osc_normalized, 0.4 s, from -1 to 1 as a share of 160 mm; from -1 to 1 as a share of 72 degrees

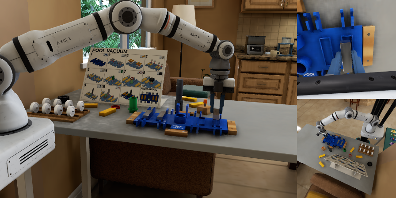R 422 -631 891, 0 0 -100, -5 -100 0, 22. Base. Camera -575 -564 1169, 95 19 -24, 20 -98 2

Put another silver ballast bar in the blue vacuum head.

[-0.002, -0.018, -0.085, 0.003, 0.001, 0.001, 0.83, 0.000, 0.000, 0.000]
